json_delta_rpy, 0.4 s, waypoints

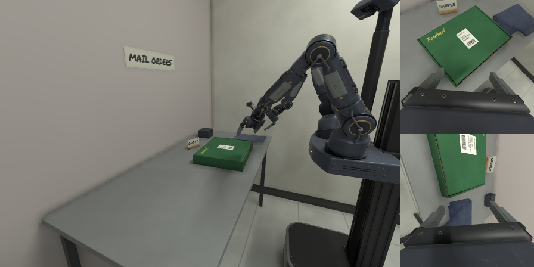R 483 -282 218, 75 0 -67, 67 0 75, 110. L 521 83 234, 43 -44 -79, -71 -71 1, 110. Base. Camera 350 1152 520, 39 -88 -27, -92 -40 -2

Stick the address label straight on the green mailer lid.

{"right": {"position": {"x": 0.3, "y": -1.1, "z": 0.3}, "rotation": {"roll": 0.0, "pitch": 0.1, "yaw": 0.0}}, "left": {"position": {"x": -1.9, "y": 3.5, "z": -0.4}, "rotation": {"roll": 0.0, "pitch": 0.3, "yaw": 0.0}}, "base": {"forward": -0.2, "left": 0.0, "turn_left": 0.0}}
